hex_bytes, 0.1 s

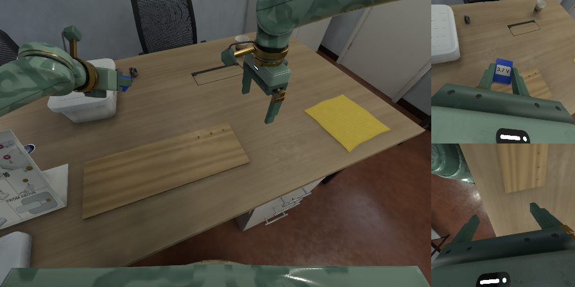R 107 331 372, 0 100 0, -39 -1 92, 110. L -273 329 460, 14 64 75, 98 1 -19, 35. Base. Head 0 54. Camera 678, 0 81 59, 100 0 0

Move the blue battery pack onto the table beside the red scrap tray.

800800800800800800000800800800800800800C147CE8AC828800800
